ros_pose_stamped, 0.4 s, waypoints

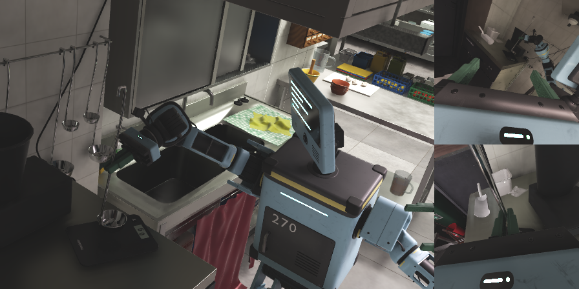R 649 -345 248, 91 -15 -38, -16 -99 0, 6. L 274 346 257, 63 -77 -7, -74 -63 26, 110. Camera 1466 417 936, -77 -44 -46, -56 81 17
right_pose: {position: {x: 0.6493, y: -0.3450, z: 0.2479}, orientation: {x: 0.827, y: -0.066, z: 0.557, w: 0.045}}
right_gripper: {position: 0.0060}
left_pose: {position: {x: 0.2744, y: 0.3455, z: 0.2571}, orientation: {x: 0.697, y: -0.223, z: 0.572, w: 0.370}}
left_gripper: {position: 0.1100}

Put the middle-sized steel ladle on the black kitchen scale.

right_pose: {position: {x: 0.6675, y: -0.3412, z: 0.2380}, orientation: {x: 0.827, y: -0.053, z: 0.559, w: 0.041}}
right_gripper: {position: 0.0002}
left_pose: {position: {x: 0.2741, y: 0.3457, z: 0.2569}, orientation: {x: 0.696, y: -0.224, z: 0.572, w: 0.371}}
